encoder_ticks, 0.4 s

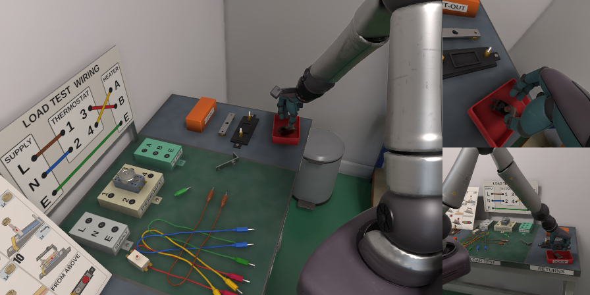R joints 31 35 7 108 19 1 -25, 545 -201 58, 0 0 -100, 94 -34 0, 32, tips 15 24 124, 24 70 125, 7 71 125, -10 40 66, -21 39 59. Torso joints 639. Camera -27 422 696, 62 -40 -67, -57 -82 -4
2398,2441,2122,3276,2267,2060,1758,32,15,24,124,24,70,125,7,71,125,-10,40,66,-21,39,59,639

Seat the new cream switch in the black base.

2516,2364,2324,3353,2207,2102,1663,47,15,15,124,24,78,125,6,78,125,-10,40,66,-21,39,59,639
